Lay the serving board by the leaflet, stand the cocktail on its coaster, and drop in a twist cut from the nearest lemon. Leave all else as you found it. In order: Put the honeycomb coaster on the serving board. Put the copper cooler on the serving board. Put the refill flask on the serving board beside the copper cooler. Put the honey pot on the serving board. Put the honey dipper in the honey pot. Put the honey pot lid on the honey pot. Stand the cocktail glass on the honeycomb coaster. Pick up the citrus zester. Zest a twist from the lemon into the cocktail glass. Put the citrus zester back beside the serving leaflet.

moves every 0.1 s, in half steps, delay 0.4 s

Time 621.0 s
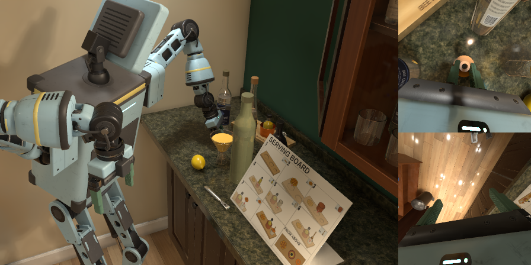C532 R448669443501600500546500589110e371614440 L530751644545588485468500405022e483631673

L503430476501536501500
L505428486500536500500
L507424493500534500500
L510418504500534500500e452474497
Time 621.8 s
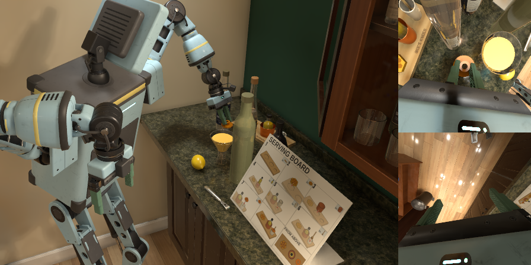C532 R448669443501600500546500589110e371614440 L532721635532588466427500432022e466612667

L579476553500490500500
L590496549500478500500
L594512545499470499500e566524490
L592526535499466499500
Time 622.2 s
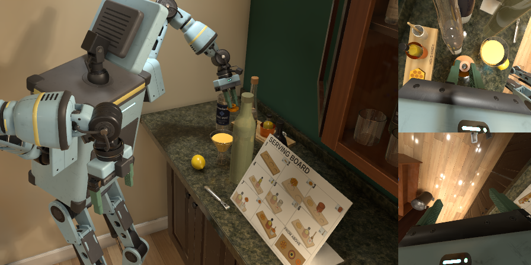C532 R448669443501600500546500589110e371614440 L540704642526588461416500446022e464612668

L588538525499464499500
L581550511500464497500
L578554500500464497500
L572558489500466500500
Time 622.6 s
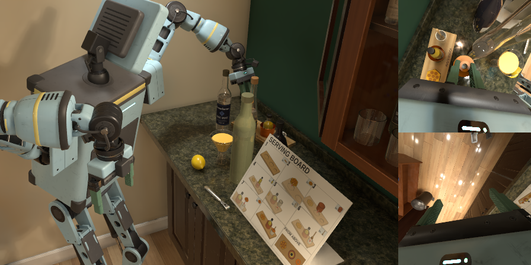C532 R448669443501600500546500589110e370613440 L560704653532588465427500432022e478618667

L564556483500470500500
L547544483500478497500
L532530486500484497500
L517516491
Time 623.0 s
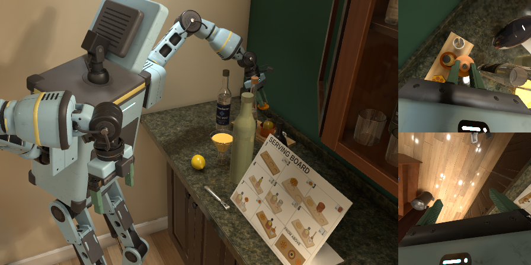C532 R448669443501600500546500589110e371614440 L578715655540588475447500415022e493626661

hold
hold
hold
L514504494
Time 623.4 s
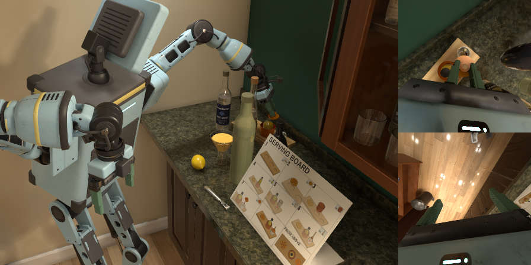C532 R448669443501600500546500589110e371614440 L587724652543588481460500408022e501630655

L529506489
L536508487
L536506487
L526506492499500499500
